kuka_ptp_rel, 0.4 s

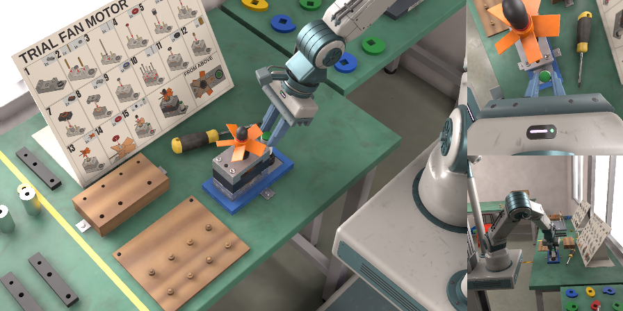R joints -127 -49 -101 140 -68 28 1, 403 151 90, 12 41 -90, 96 -27 1, 23. Torso joints 495. Base. Camera -168 802 1117, 45 -43 -78, -69 -72 0

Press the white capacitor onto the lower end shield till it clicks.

PTP_REL {A1 -0.26, A2 0.14, A3 -0.97, A4 0.39, A5 -1.03, A6 -0.81, A7 0.61}
GRIP(0.0)
